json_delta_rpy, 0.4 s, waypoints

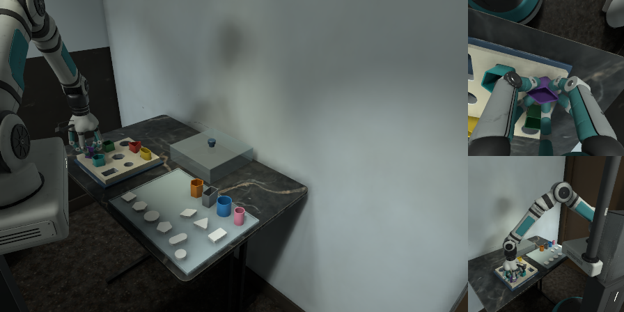R 210 552 811, 0 0 -100, 28 96 0, 33, tips 0 -28 146, 20 -7 146, 16 22 145, -11 15 146, -25 -9 146. Base. Camera 255 -662 1455, 37 77 -51, 91 -41 4

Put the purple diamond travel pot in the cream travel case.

{"arm": {"position": {"x": -0.1, "y": 0.4, "z": -1.7}, "grip": 0.20, "thumb": {"thumb_x": 0.0, "thumb_y": -0.6, "thumb_z": -0.5}, "index": {"index_x": 0.0, "index_y": -0.1, "index_z": 0.0}, "middle": {"middle_x": 0.5, "middle_y": -0.4, "middle_z": 0.1}, "ring": {"ring_x": 0.0, "ring_y": 0.1, "ring_z": 0.0}, "little": {"little_x": -0.1, "little_y": 0.0, "little_z": 0.0}}, "base": {"forward": 0.0, "left": 0.2, "turn_left": 0.0}}
